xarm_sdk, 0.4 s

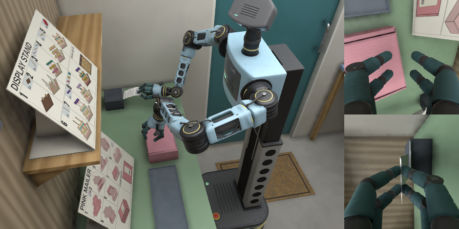R 521 -392 931, 94 -32 -9, -9 2 -100, 0, tips 19 -6 130, 19 5 130, -19 5 131, -19 -6 131. L 496 9 977, 34 -5 -94, 93 -13 34, 30, tips 18 23 131, 19 -23 131, -19 -23 131, -19 23 131. Base. Camera 515 973 2068, -9 -70 -70, -99 15 -2
right.set_servo_cartesian([520.6, -391.7, 930.9, -95.4, -0.4, -108.7])
right.set_gripper_position(0)
right.move_thumb(18.6, -6.5, 130.1)
right.move_index(18.6, 5.0, 130.4)
right.move_middle(-18.6, 5.1, 130.9)
right.move_ring(-18.6, -6.2, 130.8)
left.set_servo_cartesian([496.4, 8.7, 977.1, 159.9, 0.1, 82.0])
left.set_gripper_position(228)
left.move_thumb(18.5, 23.1, 131.3)
left.move_index(18.6, -23.1, 130.8)
left.move_middle(-18.6, -22.9, 131.1)
left.move_ring(-18.6, 22.8, 131.0)
base.move(0.0, 0.0, 0.0)

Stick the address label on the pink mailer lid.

right.set_servo_cartesian([519.7, -390.3, 931.7, -95.1, -0.1, -109.4])
right.move_thumb(18.6, 1.5, 126.3)
right.move_index(18.6, -9.9, 122.7)
right.move_middle(-18.6, -9.6, 122.9)
right.move_ring(-18.6, 9.5, 122.7)
left.set_servo_cartesian([496.7, 8.2, 977.0, 159.9, 0.1, 82.0])
left.set_gripper_position(229)
left.move_thumb(18.5, 22.7, 131.5)
left.move_index(18.6, -23.4, 131.2)
left.move_middle(-18.6, -22.8, 131.3)
left.move_ring(-18.6, 23.0, 131.2)
